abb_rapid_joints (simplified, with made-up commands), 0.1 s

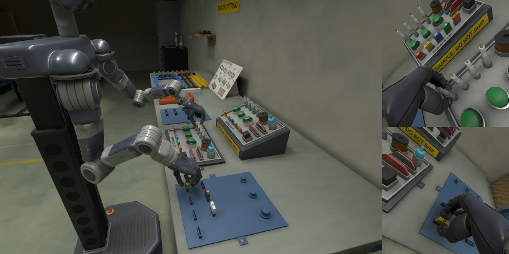R joints 86 0 -52 122 19 -90 -28, 382 -318 33, 0 0 -100, 100 0 0, 21, tips 15 29 124, 24 65 126, 6 65 125, -10 40 66, -21 39 59. L joints 39 41 -71 99 22 -75 30, 529 106 41, 2 -1 -100, -98 21 -3, 9, tips 15 -32 124, 24 -59 125, 6 -55 125, -10 -43 56, -22 -42 51. Torso joints 600. Base. Camera 286 -843 544, 19 86 -47, 98 -22 -1
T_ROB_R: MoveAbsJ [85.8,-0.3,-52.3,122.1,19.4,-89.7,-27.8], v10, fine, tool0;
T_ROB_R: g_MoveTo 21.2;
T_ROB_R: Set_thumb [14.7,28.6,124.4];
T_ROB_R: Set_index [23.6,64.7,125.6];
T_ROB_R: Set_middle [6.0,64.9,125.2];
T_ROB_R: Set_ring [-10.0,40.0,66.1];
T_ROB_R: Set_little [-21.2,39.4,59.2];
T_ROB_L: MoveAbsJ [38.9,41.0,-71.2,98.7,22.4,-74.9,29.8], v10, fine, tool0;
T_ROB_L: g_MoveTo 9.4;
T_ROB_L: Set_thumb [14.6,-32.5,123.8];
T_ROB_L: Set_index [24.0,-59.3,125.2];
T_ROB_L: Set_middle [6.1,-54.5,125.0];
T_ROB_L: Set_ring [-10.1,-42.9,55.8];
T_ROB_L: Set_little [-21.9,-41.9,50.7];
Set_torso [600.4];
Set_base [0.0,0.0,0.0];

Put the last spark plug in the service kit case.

T_ROB_R: MoveAbsJ [85.9,-0.6,-52.2,121.9,19.3,-89.5,-28.2], v20, fine, tool0;
T_ROB_R: g_MoveTo 14.5;
T_ROB_R: Set_thumb [14.7,33.6,124.4];
T_ROB_R: Set_index [23.6,58.7,125.6];
T_ROB_R: Set_middle [6.0,59.9,125.2];
T_ROB_R: Set_ring [-10.1,39.9,66.1];
T_ROB_R: Set_little [-20.9,39.5,59.2];
T_ROB_L: MoveAbsJ [38.9,40.9,-71.3,98.5,22.2,-74.7,29.8], v10, fine, tool0;
T_ROB_L: g_MoveTo 0.0;
T_ROB_L: Set_thumb [14.6,-37.5,122.8];
T_ROB_L: Set_index [23.0,-55.3,124.2];
T_ROB_L: Set_middle [6.1,-53.5,125.0];
T_ROB_L: Set_ring [-10.2,-42.5,55.9];
T_ROB_L: Set_little [-21.4,-41.5,51.0];
